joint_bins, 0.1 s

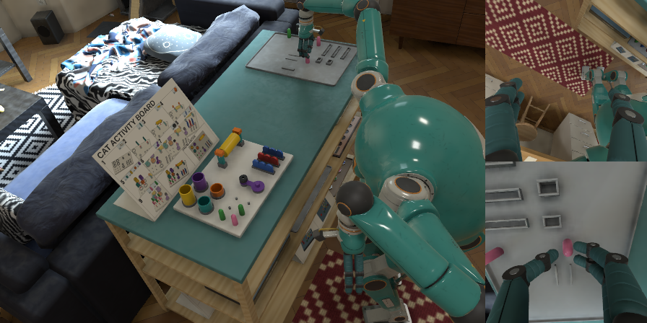R joints 97 127 -94 68 120 -79 -102, 276 -748 854, 0 1 -100, 48 88 1, 22, tips 0 -20 145, 12 19 146, -12 19 146. L joints 135 132 -60 135 -47 114 -46, 241 378 1007, 0 0 -100, 0 -100 0, 126, tips 0 75 145, 12 -74 147, -12 -74 147. Torso joints 326. Base. Camera 342 900 1923, 13 -68 -72, -99 -4 -14

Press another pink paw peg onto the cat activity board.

128 128 127 128 128 129 128 46 128 128 128 128 128 128 128 128 128 128 128 128 128 128 128 128 255 128 128 128 128 128 128 128 128 128 128 128 128 128
